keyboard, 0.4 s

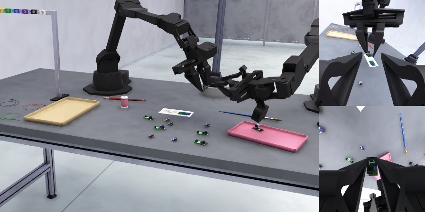R 151 282 1104, 40 92 -4, 78 -31 54, 19. L 199 254 1054, -70 12 70, 66 -24 71, 36. Camera 413, 1 30 95, 100 -2 0

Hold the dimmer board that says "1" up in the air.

R> d8 r21 s5 k11 q11 l1 x10 L> a7 f8 w12 k2 e1 j1
